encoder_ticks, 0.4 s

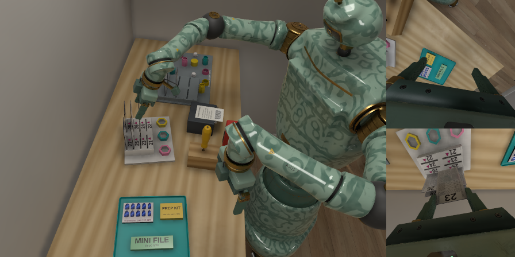R joints 106 22 -97 66 -130 94 -154, 680 -176 213, 34 -11 -93, 16 99 -6, 68. L joints 116 45 -94 94 142 -119 89, 522 245 277, 0 0 -100, 0 100 0, 110. Torso joints 283. Base. Camera 788 605 955, -26 -63 -73, -95 30 8
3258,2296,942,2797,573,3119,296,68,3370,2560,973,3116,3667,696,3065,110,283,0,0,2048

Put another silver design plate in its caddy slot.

3224,2256,940,2752,568,3084,308,58,3369,2561,974,3116,3668,696,3065,110,283,0,0,2048
